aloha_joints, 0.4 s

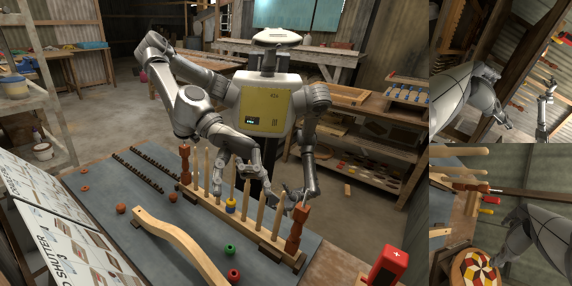R joints 117 53 -122 91 31 14 19, 778 -37 1074, 80 21 -56, -25 97 -1, 61, tips 10 -2 134, 16 103 136, 7 47 80, -11 43 71. L joints -40 10 -5 101 143 -62 18, 259 138 634, 32 -56 77, -84 22 50, 104, tips 9 10 133, 25 -112 135, 6 -113 135, -11 -113 131. Torso joints 571. Base. Camera 1153 -26 1395, -86 -17 -49, -20 98 2
[-0.690, 0.172, -0.093, 1.758, 2.491, -1.077, 0.307, 1.00, 0.009, 0.010, 0.133, 0.025, -0.112, 0.135, 0.006, -0.113, 0.135, -0.011, -0.113, 0.131, 2.044, 0.932, -2.130, 1.593, 0.535, 0.242, 0.340, 0.58, 0.010, -0.002, 0.134, 0.016, 0.103, 0.136, 0.007, 0.047, 0.080, -0.011, 0.043, 0.071, 0.571, 0.000, 0.000, 0.000]

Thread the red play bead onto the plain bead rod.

[-0.690, 0.172, -0.093, 1.758, 2.491, -1.078, 0.307, 1.00, 0.009, 0.010, 0.133, 0.025, -0.112, 0.135, 0.006, -0.113, 0.135, -0.011, -0.113, 0.131, 1.777, 0.936, -1.932, 1.631, 0.468, 0.106, 0.212, 0.35, 0.013, 0.016, 0.134, 0.017, 0.086, 0.136, 0.007, 0.047, 0.080, -0.011, 0.044, 0.071, 0.571, 0.000, 0.000, 0.000]
